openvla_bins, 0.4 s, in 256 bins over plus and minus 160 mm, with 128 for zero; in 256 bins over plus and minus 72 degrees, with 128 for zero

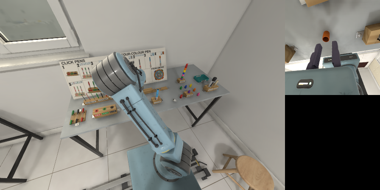R -25 19 729, 2 68 73, 96 -21 17, 29. Camera 610, 0 -68 -73

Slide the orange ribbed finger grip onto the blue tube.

126 131 131 128 128 128 102
